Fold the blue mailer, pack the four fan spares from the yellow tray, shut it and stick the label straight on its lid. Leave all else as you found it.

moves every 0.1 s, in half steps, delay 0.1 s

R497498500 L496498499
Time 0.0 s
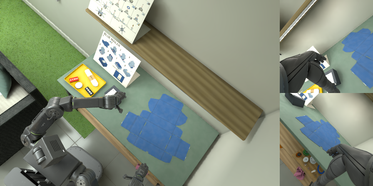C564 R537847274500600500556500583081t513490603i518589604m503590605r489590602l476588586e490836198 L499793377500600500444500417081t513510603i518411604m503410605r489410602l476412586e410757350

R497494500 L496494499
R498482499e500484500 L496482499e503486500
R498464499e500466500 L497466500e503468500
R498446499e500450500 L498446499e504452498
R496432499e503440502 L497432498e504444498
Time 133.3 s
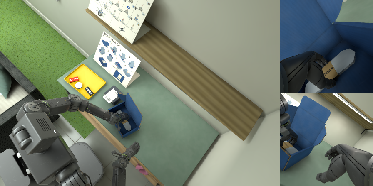C564 R523843314513593535572466561052t512507605i518571605m503571605r490572602l477574592e496790211 L510873370500600500415500447044t512491605i518434605m503435605r489435602l477439592e420803376

Lt500506500i500492500m500492500r500491500l500488500
Lt500511500i500488500m500488500r500487500l500483498
Lt501514500i500484500m500484500r500485499l499482495
Lt501513499i500486499m500485500r500486499l499487495
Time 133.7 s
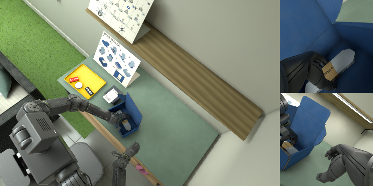C564 R523843314513593535572466561052t512507605i518571605m503571605r490572602l477574592e496790211 L510873370500600500415500447062t512499605i518424606m503424605r489424603l477423591e420803376

hold
Ll500496498
Ll500498499
hold
hold
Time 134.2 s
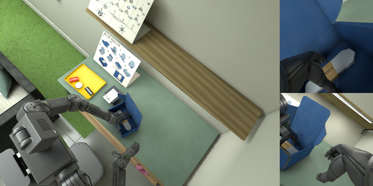C564 R523843314513593535572466561052t512507605i518571605m503571605r490572602l477574592e496790211 L510873370500600500415500447081t513509604i518412605m503412605r489412602l476413587e420803376

hold
L497490500
L496472499501502498500
L496448499502506491500
L494424501504512480500
L492406501506518468500
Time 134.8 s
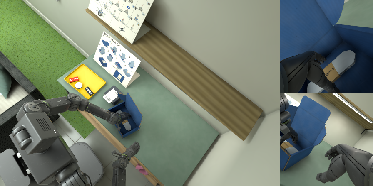C564 R524843314513593535572466561052t512507605i518571605m503571605r490572602l477574592e496790211 L510870370501600501414501448081t513509604i518412605m503412605r489412602l476413586e419803378

L492396501506524461500
L481398505508526460500e430484559
L456410515509524464500e418482562
L425430528510518472500e398480563
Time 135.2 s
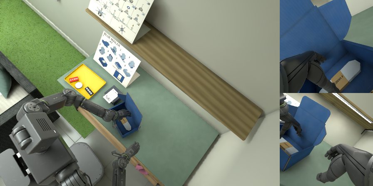C564 R523842314513593536572466561052t512507605i518571605m503571605r490572602l477574592e496790211 L509854370519598503411519458081t513509604i518412605m503412605r489412602l476413586e410801386

L393456541511512483500e379478558
L370476551512508492500e369474552
L361488558511504496500e364466545
L357496566510502498500e363456540
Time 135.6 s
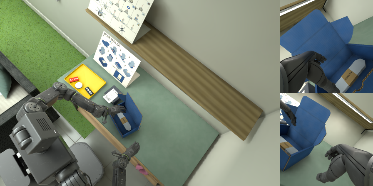C564 R523842314513593535572466561052t512507605i518571605m503571605r490572602l477574592e496790211 L496845376531595507411532467081t513509604i518412605m503412605r489412602l476413586e393798395

L362498575
L367498585504502501500
L372498591
L377498595
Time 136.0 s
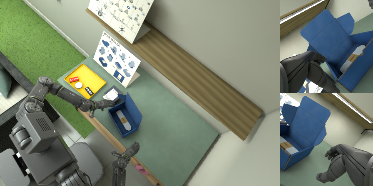C564 R523842314513593535572466561052t512507605i518571605m503571605r490572602l477574592e496790211 L472845389532594511411534470081t513509604i518412605m503412605r489412602l476413586e367788402

L377498595
L378500597
L380504598499504504500
L381510599498510512500
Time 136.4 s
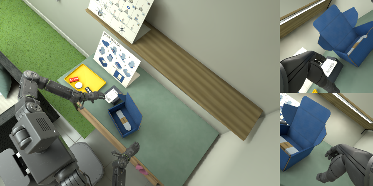C564 R523842314513593535572466561052t512507605i518571605m503571605r490572602l477574592e496790211 L456845402532594511411534470081t513509604i518412605m503412605r489412602l476413586e354779402

L384516602497518519500
L395518595496522523500
L415516580498522522500
L432512566497520519500
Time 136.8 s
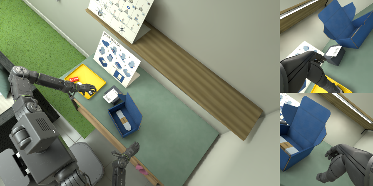C564 R523842314513593535572466561052t512507605i518571605m503571605r490572602l477574592e496790211 L436848419524597507405525479081t513509604i518412605m503412605r489412602l476413586e345764403

L443510556497516516500
L442512558499516517500e526458519
L426518571498522522500e526472516
L411528582497526529500e527494515
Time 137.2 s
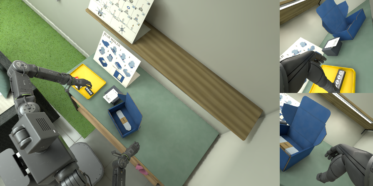C564 R523842314513593535572466561052t512507605i518571605m503571605r490572602l477574592e496790211 L427849428517598504402518487081t513509604i518412605m503412605r489412602l476413586e348758406

L410546584496528530500e535516514
L423562571497524526500e547536516
L449572546
L475566521
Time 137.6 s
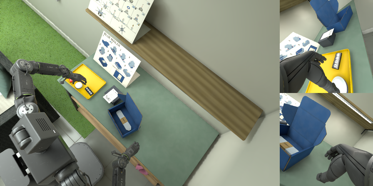C564 R523842314513593535572466561052t512507605i518571605m503571605r490572602l477574592e496790211 L414855441504600501400504501081t513509604i518412605m503412605r489412602l476413586e353759408

L491544505502502504500
L497522497
hold
hold
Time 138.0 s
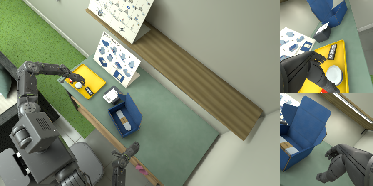C564 R523842314513593535572466561052t512507605i518571605m503571605r490572602l477574592e496790211 L411864444500600500400500504081t513509604i518412605m503412605r489412602l476413586e358764409

L498500499500500500500
hold
hold
L500514497t500497501i500502501m500501500r500502500l500501500
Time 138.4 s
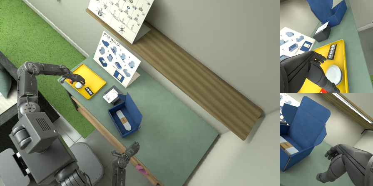C564 R523842314513593535572466561052t512507605i518571605m503571605r490572602l477574592e496790211 L410864444500600500400500504081t513509604i518412605m503412605r489412602l476413586e358764409

L498530496t500491501i500507501m500506500r500508500l500505503
L498544496t500486501i500512501m500512500r500513500l500507504
L498546496m500512500r500513500
L498534496t500491499m500512500r500507500l501508503
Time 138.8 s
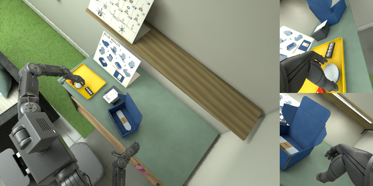C564 R523842314513593535572466561052t512507605i518571605m503571605r490572602l477574592e496790211 L410869443500600500400500504064t513498605i518423607m503421605r489423602l476419589e360767409

Lt500498500i500506499m500505500r500506500l500505502
L500506497t500496500i500506499m501500500l500505501
Lt500491500i500499500m501501500r500501500
Lt501482498i500501500m500504499
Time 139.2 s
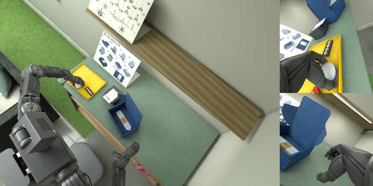C564 R523842314513593535572466561052t512507605i518571605m503571605r490572602l477574592e496790211 L410872443500600500400500504054t513494605i518428605m503426605r489430602l477428592e362771408

Lt501477496i500506500m500506499
Lt501481497i499509500m500508499l500499500
Lt500481497i499513500m500512499r500503500l500502500
hold
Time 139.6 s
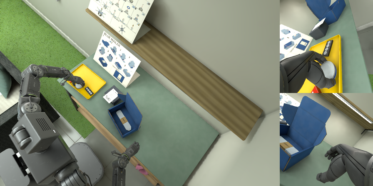C564 R523842314513593535572466561052t512507605i518571605m503571605r490572602l477574592e496790211 L410873443500600500400500504052t514489604i518426605m503424605r489429602l477428592e362771408

Lt500480497
L498488499r501503500
L498470499
L503446497
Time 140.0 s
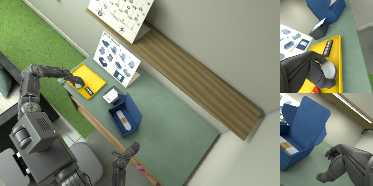C564 R523842314513593535572466561052t512507605i518571605m503571605r490572602l477574592e496790211 L410872443500600500400500504051t513490605i517427606m503426605r489431602l477430592e362771408

L510424490500498497500
L530418476501492493500
L560424456503484484500
L586434437504478477500
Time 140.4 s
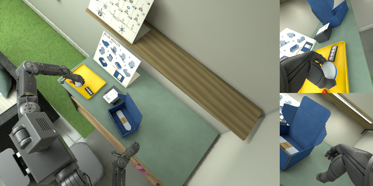C564 R523842314513593535572466561052t512507605i518571605m503571605r490572602l477574592e496790211 L413861442501600501400501502051t513491605i517427606m503426605r489431602l477430592e357763409

L604442425503474471500
L610446420503472471500
L613450417503472471500
L613452417503472471500t499478496i500510499m501510499r500502500
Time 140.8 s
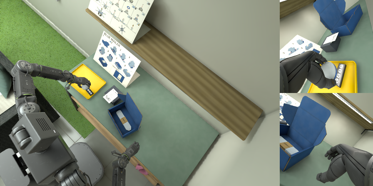C564 R523842314513593535572466561052t512507605i518571605m503571605r490572602l477574592e496790211 L430852431515599504402516488051t513491605i517427606m503426605r489431602l477430592e352760407

L613454417503472471500
L611458416503476474500
L611468410502480478500
L610480404
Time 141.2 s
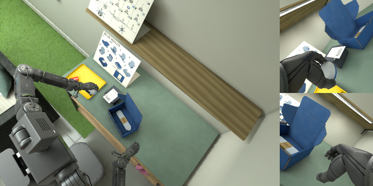C564 R523842314513593535572466561052t512507605i518571605m503571605r490572602l477574592e496790211 L448846418528596509408530475051t513491605i518427605m503426606r489431602l477430592e352768405

L610490399
L607498396
L607500393501500498500
L607502393
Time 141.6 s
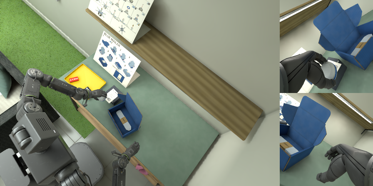C564 R523842314513593535572466561052t512507605i518571605m503571605r490572602l477574592e496790211 L466844403532594511410533471051t513491605i518427605m503426606r489431602l477430592e362778406

L608502395
L615504408e620558475
L624508429e626548470
L625516450497498503500e630536465
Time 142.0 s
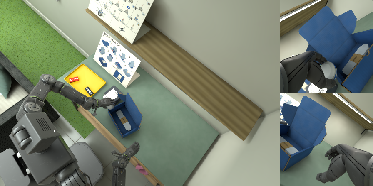C564 R523842314513593535572466561052t512507605i518571605m503571605r490572602l477574592e496790211 L483845387532594511410534471051t513491605i518427605m503426606r489431602l477430592e378789403

L615530468495492509500e626528461
L588546482490486518500e613518461
L553562492488480527500e593514463
L524574499486476533500e576510464
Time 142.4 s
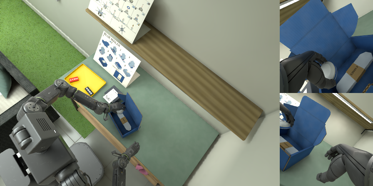C564 R524843314513593535572466561052t512507605i518571605m503571605r490572602l477574592e496790211 L501851382526596509410527466051t513491605i518427605m503426606r489431602l477430592e398794397

L507578501485474537500
L502572501485476534500
L500564500487480528500
L499552502492486519500
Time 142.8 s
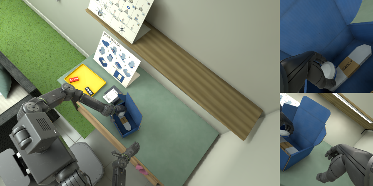C564 R523842314513593535572466561052t512507605i518571605m503571605r490572602l477574592e496790211 L502863382506600503412507453051t513491605i518427605m503426606r489431602l477430592e409796392

L499540502
L497526500499496504500
L497514500
hold
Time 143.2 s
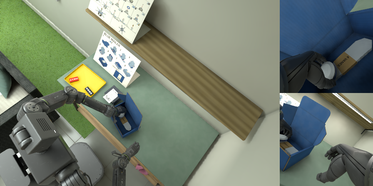C564 R523843314513593535572466561052t512507605i518571605m503571605r490572602l477574592e496790211 L503870382500600500414500449051t513491605i518427605m503426606r489431602l477430592e414798387

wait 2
L499498502
Lt501478496r500502500
hold
L497500500
L497498500
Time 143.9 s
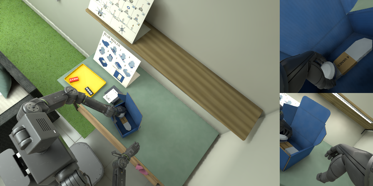C564 R523843314513593535572466561052t512507605i518571605m503571605r490572602l477574592e496790211 L503870382499600501414500449051t513491604i518427605m503426606r489431602l477430592e414798387

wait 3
Lt501479497m501509499
Lt500490499i500505500m500505499r500501500
Lt499500500i500499500m499500500r500499500
Lt500501500m500499500l500499500
Lt500501500i500498500m500498500r500498500l500498500
Lt500501500i500498500m500498500r500497500l500497500
Lt500503500i500497500m500497500r500496500
Lt500508500i500495500m500495500r500492500l500495499
Lt500507500i500497500m500497500l500495499
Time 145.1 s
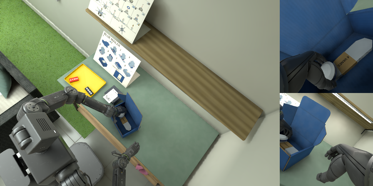C564 R523843314513593535572466561052t512507605i518571605m503571605r490572602l477574592e496790211 L503870382500600501414500449058t513494605i518424605m503423605r489428602l477427592e414798387

Lt500504500m501500500l500495498
Lm500501500
Lm500501500r501499500l499497499
Ll499497499
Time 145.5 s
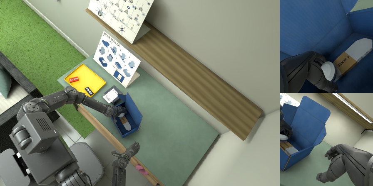C564 R523843314513593535572466561052t512507605i518571605m503571605r490572602l477574592e496790211 L503870382500600501414500449067t513500605i518421605m503421606r489421602l478423591e414798387

L497488500
L497472500500500497500
L496448499500506490500
L494430498502514478500
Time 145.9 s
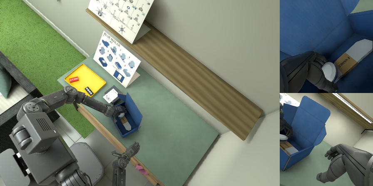C564 R523843314513593535572466561052t512507605i518571605m503571605r490572602l477574592e496790211 L503868382500600501414500449067t513500605i518421605m503421606r490421602l477420590e413798388

L493416499506520468500
L491412498506524461500
L476414501508524460500e426484542
L456422503511524462500
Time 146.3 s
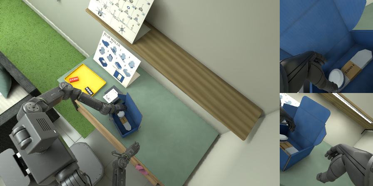C564 R523843314513593535572466561052t512507605i518571605m503571605r490572602l477574592e496790211 L502855382516599503411516458067t513500605i518421605m503421606r490421602l477420590e406796393

L421440507513518472500
L390460510515512482500
L379480524514498493500
L389490543506480499500
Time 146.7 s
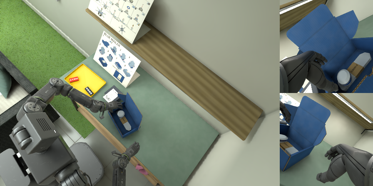C564 R523843314513593535572466561052t512507605i518571605m503571605r490572602l477574592e496790211 L491846383531595507411532468067t513500605i518421605m503421606r490421602l477420590e391793399

L412496559499466504500e431482511
L433498569493456505500
L447498573491452505500
L452500574491450505500
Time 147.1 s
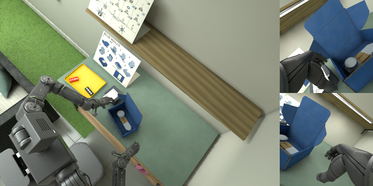C564 R523842314513593535572466561052t512507605i518571605m503571605r490572602l477574592e496790211 L477845392528595512417531453067t513500605i518421605m503421606r490421602l477420590e377791401

L447500576491448505500
L436502577489448507500
L422506578489450507500e464480506
L407508581489450507500e454472509
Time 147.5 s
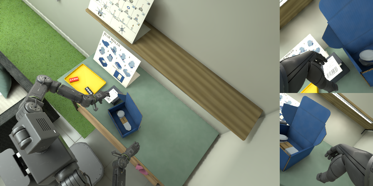C564 R523842314513593535572466561052t512507605i518571605m503571605r490572602l477574592e496790211 L469845404522597513433525430067t513500605i518421605m503421606r490421602l477420590e373790402

L398510582491450505500e447468508
L393512582491450505500e446466505
L390512583491450505500
L389512584489450507500
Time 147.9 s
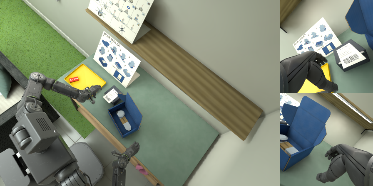C564 R523842314513593535572466561052t512507605i518571605m503571605r490572602l477574592e496790211 L453847418515598513454519413067t513500605i518421605m503421606r490421602l477420590e365785403

L389512584489450507500
L389512584489450507500
L389512584491450505500
L390512583491450505500
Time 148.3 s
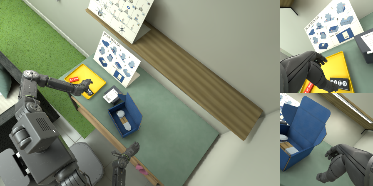C564 R523842314513593535572466561052t512507605i518571605m503571605r490572602l477574592e496790211 L435849431509599510478512403067t513500605i518421605m503421606r490421602l477420590e357779403

L390512583491450505500
L389510584489448507500
L389512584489448507500
L389514584489450507500e491476505
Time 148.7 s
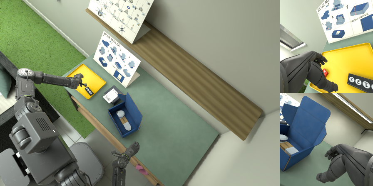C564 R523842314513593535572466561052t512507605i518571605m503571605r490572602l477574592e496790211 L418851444504600506506505400067t513500605i518421605m503421606r490421602l477420590e351775403

L399528575492454506500e500492503
L414550563493462505500
L441566542495474503500
L465572523
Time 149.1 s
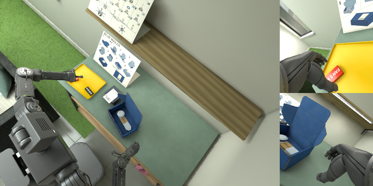C564 R523842314513593535572466561052t512507605i518571605m503571605r490572602l477574592e496790211 L402857456501600501530501404067t513500605i518421605m503421606r490421602l477420590e351773403

L485556508
L494534501502498501500
hold
hold
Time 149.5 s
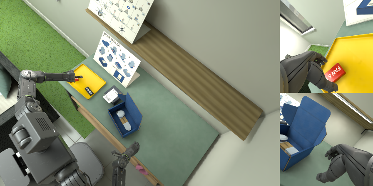C564 R523842314513593535572466561052t512507605i518571605m503571605r490572602l477574592e496790211 L399866458500600500534500406067t513500605i518421605m503421606r490421602l477420590e354778402

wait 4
L501500498
hold
hold
hold
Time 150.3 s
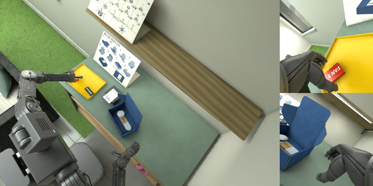C564 R523842314513593535572466561052t512507605i518571605m503571605r490572602l477574592e496790211 L399866458500600500534500406067t513500605i518421605m503421606r490421602l477420590e354779402

L500510500t500497500i500503500m500503500r500503500l500503501
L500522500500498500500t500492500i500509500m500509500r500509500l500508502
L500534503t500488500i500512500m500512500r500512500l500510501
L500536503t500489500i500511500m500512500r500512500l500512500
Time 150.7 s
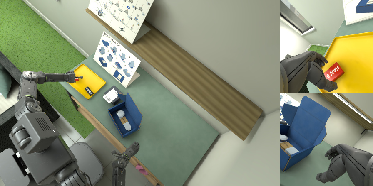C564 R523842314513593535572466561052t512507605i518571605m503571605r490572602l477574592e496790211 L400868459500600500534500406056t513495605i518427605m503427606r490427602l477426592e355780402

L500528500t500490500i500511500m500511500r500511500l500510500
Lt500492500i500505500m500506500r500505500l500505500
Lt500502500m500502500r500504500l500503500
Lt500494499i500503499m500502499r500501500l500503500
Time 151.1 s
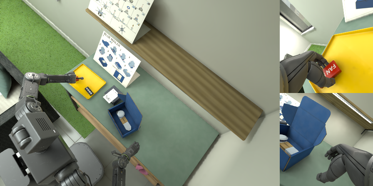C564 R523842314513593535572466561052t512507605i518571605m503571605r490572602l477574592e496790211 L400872459500600500534500406038t513487605i518437606m503437606r490438602l477437592e358783401

Lt501485497i499508498m500504498r500502500
Lt501478495i499510498m500505498r500502499
Lt501480496r500503499
Lt501479495i500512498m500507499l500503500
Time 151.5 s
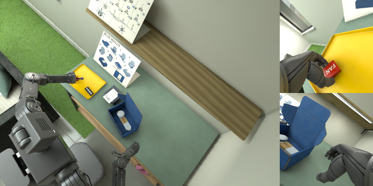C564 R523842314513593535572466561052t512507605i518571605m503571605r490572602l477574592e496790211 L400872459499600500534500406035t513485604i517438605m503438605r490438602l477440592e358783401

Lr500502500
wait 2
L498478499
L501456498
L506432492501502498500
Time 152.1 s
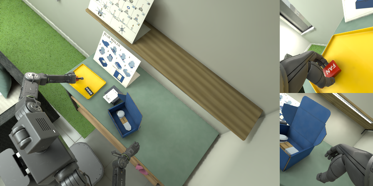C564 R523842314513593535572466561052t512507605i518571605m503571605r490572602l477574592e496790211 L400871459499600500534500406035t513485604i518438605m503438606r490438602l477443592e358783401

L518420481501508498500
L544428456505522497500
L571444434508536496500
L589460415509546495500
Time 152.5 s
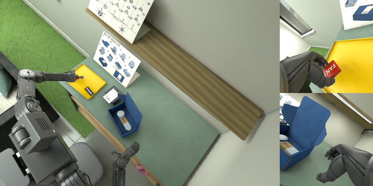C564 R523842314513593535572466561052t512507605i518571605m503571605r490572602l477574592e496790211 L403860456500600502529502404035t513485604i518438605m503438606r490438602l477443592e353777403

L598468407509550495500e502500501
L600472404509550495500e506504502
L600472404511552493500e513508503
L600472404511552493500t499479495m501507498r500503499
